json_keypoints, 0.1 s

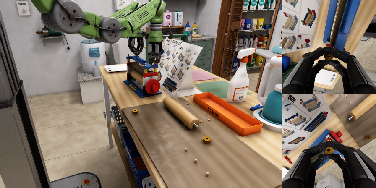R 585 14 201, 0 0 -100, -66 -75 0, 0, tips 19 -3 145, 18 3 145, -18 2 145, -18 -4 145. L 574 263 196, 0 -1 -100, -97 -23 0, 0, tips 19 3 145, 18 -4 146, -18 -4 145, -18 3 145. Base. Camera 140 -877 443, 34 85 -40, 92 -38 -1
{"right": {"points": [584.5, 14.0, 320.7, 591.2, 21.8, 200.7, 578.0, 6.8, 200.7], "thumb": [18.9, -2.9, 145.0], "index": [18.4, 3.0, 145.1], "middle": [-18.4, 2.4, 145.1], "ring": [-18.4, -3.5, 145.3]}, "left": {"points": [573.9, 264.1, 316.0, 564.1, 261.1, 196.0, 583.5, 265.7, 196.0], "thumb": [19.1, 3.1, 145.2], "index": [18.4, -3.7, 145.6], "middle": [-18.4, -3.6, 145.3], "ring": [-18.4, 2.8, 144.7]}, "base": [0.0, 0.0, 0.000]}

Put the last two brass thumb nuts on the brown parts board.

{"right": {"points": [584.3, 14.2, 321.2, 591.0, 22.0, 201.2, 577.7, 7.0, 201.1], "thumb": [18.0, 1.7, 142.7], "index": [18.4, -4.1, 141.4], "middle": [-18.4, -4.8, 141.1], "ring": [-18.4, 4.1, 141.7]}, "left": {"points": [573.1, 265.5, 315.8, 565.1, 258.5, 195.8, 581.3, 271.1, 195.8], "thumb": [18.7, -3.3, 141.8], "index": [18.4, 9.0, 139.2], "middle": [-18.4, 9.0, 138.9], "ring": [-18.4, -8.3, 139.0]}, "base": [0.2, -0.1, 0.000]}
